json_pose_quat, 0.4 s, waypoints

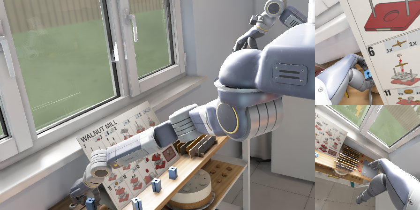R 459 -374 422, 0 0 -100, 100 0 0, 96, tips 15 -12 123, 21 106 124, 4 106 125, -13 107 122, -28 104 102. L 668 311 39, 10 -18 -98, -88 -48 0, 37, tips 15 -21 124, 23 -73 125, 6 -72 125, -10 -40 66, -21 -39 60. Base. Camera -234 711 706, 72 -61 -33, -67 -73 -10
{"right": {"position": [0.459, -0.374, 0.422], "rotation": [0.002, -0.707, -0.707, -0.001], "gripper": 0.096, "thumb": [0.015, -0.012, 0.123], "index": [0.021, 0.106, 0.124], "middle": [0.004, 0.106, 0.125], "ring": [-0.013, 0.107, 0.122], "little": [-0.028, 0.104, 0.102]}, "left": {"position": [0.668, 0.311, 0.039], "rotation": [0.052, 0.855, -0.509, 0.090], "gripper": 0.037, "thumb": [0.015, -0.021, 0.124], "index": [0.023, -0.073, 0.125], "middle": [0.006, -0.072, 0.125], "ring": [-0.010, -0.040, 0.066], "little": [-0.021, -0.039, 0.060]}, "base": [0.000, 0.000, 0.000]}

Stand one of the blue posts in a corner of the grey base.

{"right": {"rotation": [0.001, -0.707, -0.707, -0.001]}, "left": {"position": [0.667, 0.311, 0.039], "gripper": 0.027, "thumb": [0.015, -0.026, 0.124], "index": [0.023, -0.069, 0.125], "middle": [0.006, -0.068, 0.125]}}
